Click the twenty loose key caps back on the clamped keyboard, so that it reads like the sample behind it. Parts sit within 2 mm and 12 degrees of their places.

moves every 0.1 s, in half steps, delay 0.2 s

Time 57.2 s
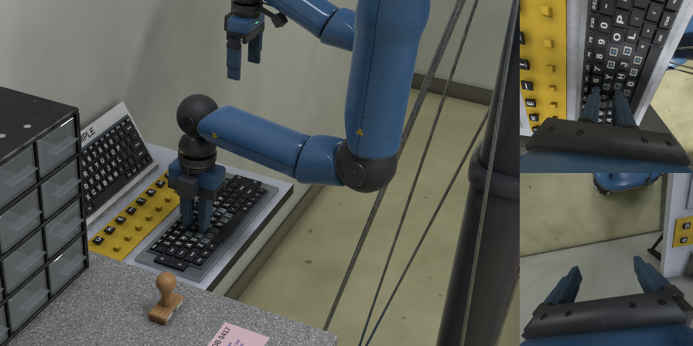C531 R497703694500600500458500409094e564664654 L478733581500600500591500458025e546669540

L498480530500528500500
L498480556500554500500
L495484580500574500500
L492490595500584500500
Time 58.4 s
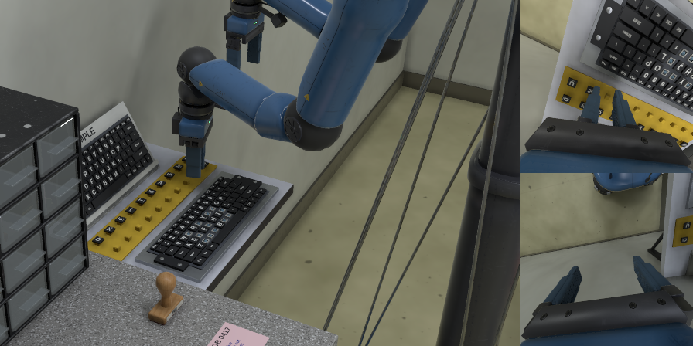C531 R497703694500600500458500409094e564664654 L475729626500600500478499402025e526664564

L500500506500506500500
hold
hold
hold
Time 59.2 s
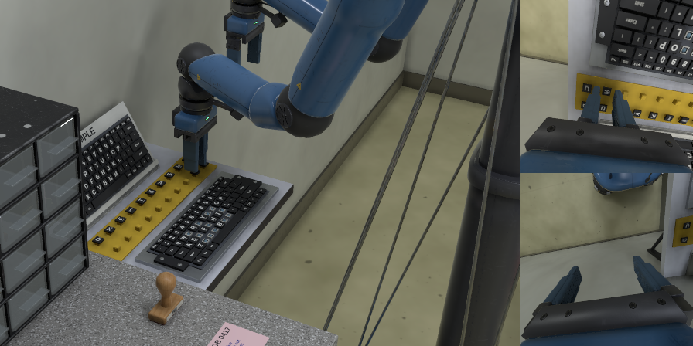C531 R497703694500600500458500409094e564664654 L474731632500600500458500409025e523662569

hold
L502500500500500500489
hold
hold
hold
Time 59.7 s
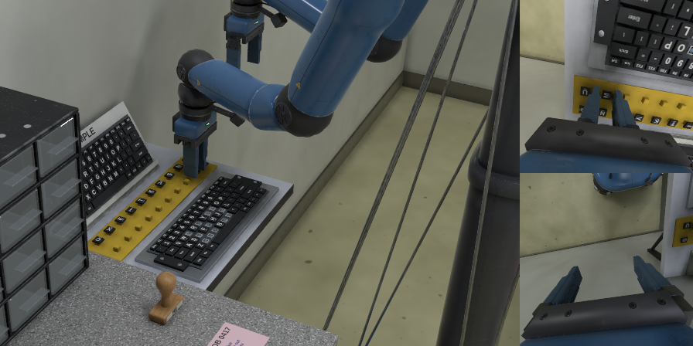C531 R497703694500600500458500409094e564664654 L474734631500600500458500409025e523662569

hold
hold
L500498498
L500490498
L502482496500496500500
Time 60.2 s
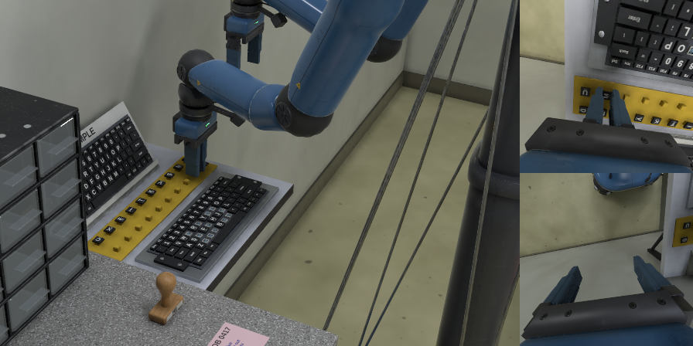C531 R497703694500600500458500409094e564664654 L474734631500600500458500409016e523662569

L511482479500472500500
L521484457500444500500
L532488436500426500500
L537490423500416500500
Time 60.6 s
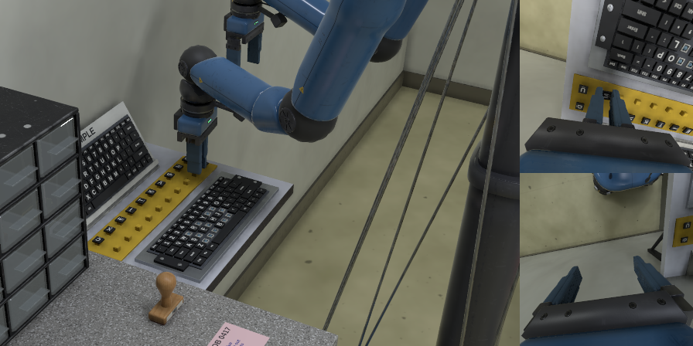C531 R497703694500600500458500409094e564664654 L476731628500600500473500404016e525663567

L539494421500414500500
L537498421500412500500
L537502421500412500500
L537506425500414500500
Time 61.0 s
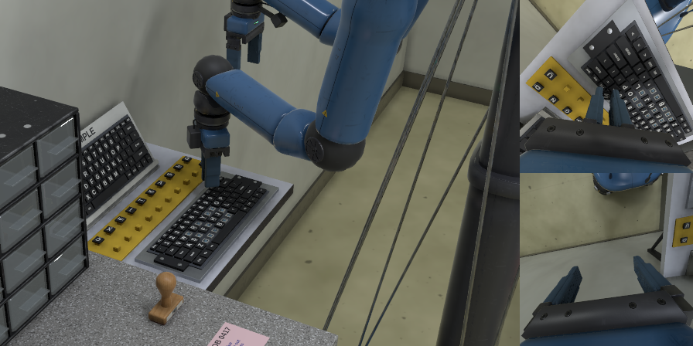C531 R497703694500600500458500409094e564664654 L484728611500600500536500407016e535668553

L532510436500422500500
L525512448500434500500
L514508469500458500500
L507504486500480500500
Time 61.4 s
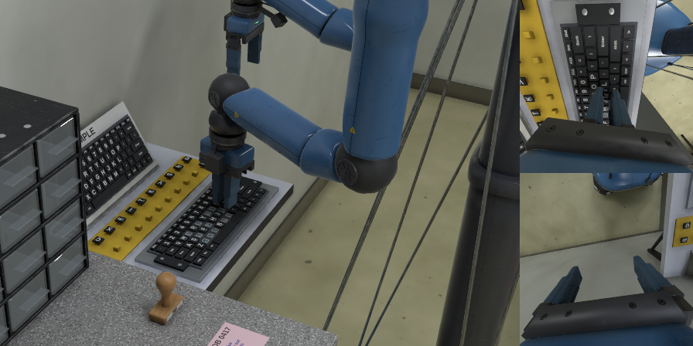C531 R497703694500600500458500409094e564664654 L492730596499600500584501446016e547669540

hold
hold
hold
hold
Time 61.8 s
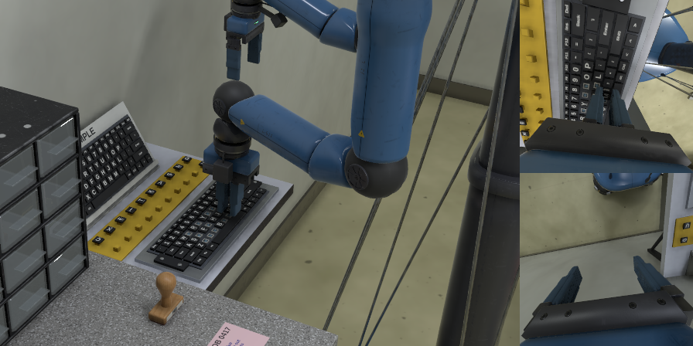C531 R497703694500600500458500409094e564664654 L493731593499600500591501459016e550669536

L500506500
L500512500
L500510500
L500504500500500500509
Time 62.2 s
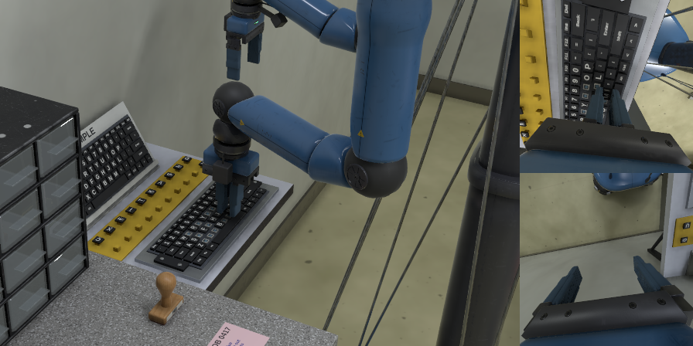C531 R497703694500600500458500409094e564664654 L493732593499600500591501458016e550669536

L500502500
hold
hold
hold
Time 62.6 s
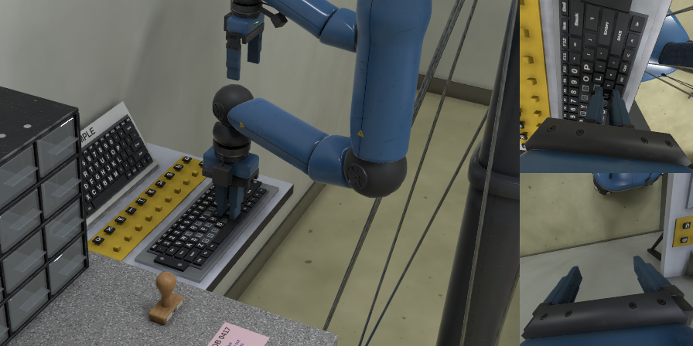C531 R497703694500600500458500409094e564664654 L493733593499600500591501458022e550669536

L500496500
L496492500
L486492507
L479498509
L484508507
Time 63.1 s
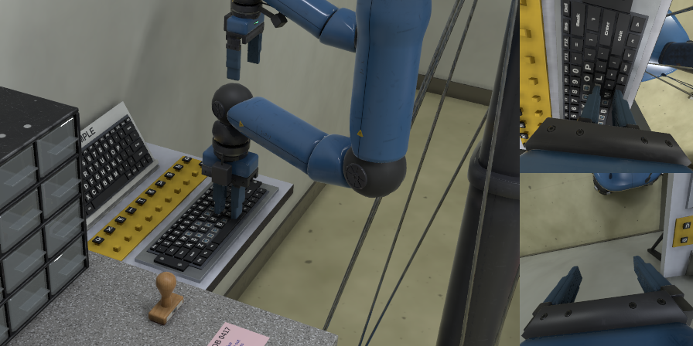C531 R497703694500600500458500409094e564664654 L493732593500600500591500458025e549669537

L494514502
L500508500
hold
hold
